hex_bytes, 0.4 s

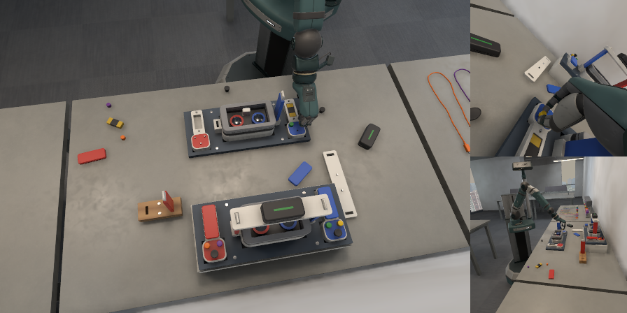R 230 768 446, -2 100 -3, 14 -3 -99, 3, tips 15 32 124, 16 57 126, 7 45 63. Base. Camera 826, 3 92 39, 100 -3 0

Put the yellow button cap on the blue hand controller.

804803855800800800FFF800800800800800800800800800800800800
